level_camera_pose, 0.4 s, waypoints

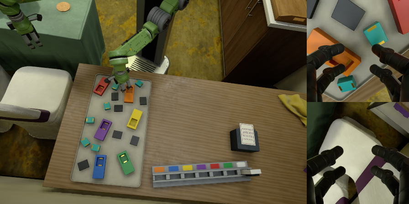R -526 785 628, 0 100 0, 48 0 -88, 42, tips 18 -29 147, 18 29 147, -18 29 147, -18 -29 147. L -87 919 471, 0 100 0, -58 1 82, 40, tips 19 28 146, 18 -28 146, -18 -28 146, -18 28 146. Base. Camera 981, 9 92 37, 100 -10 0
R368696407500600500548500412042t500500500i500500500m500500500r500500500 L478730368500600500442501582040t500500500i500500500m500500500r500500500 B500500500

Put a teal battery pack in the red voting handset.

Ri500501500m500501500r500499500 L468732370500600500409500540039
